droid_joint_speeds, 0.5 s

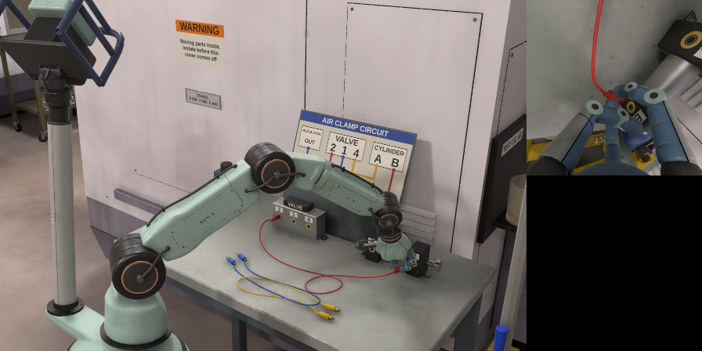R joints 34 47 70 29 39 -52, 609 -350 49, 42 0 -91, 91 -1 42, 19, tips 0 28 101, 12 1 142, -12 1 142. Torso joints 278. Base. Camera -734 -939 958, 72 57 -40, 62 -78 -1

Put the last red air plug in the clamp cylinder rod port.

[0.03, 0.10, -0.22, -0.05, 0.12, 0.05, 0.97, 0.000, 0.000, 0.000, 0.000, 0.000, 0.000, 0.000, 0.000, 0.000, 0.000, 0.000, 0.000, 0.000]
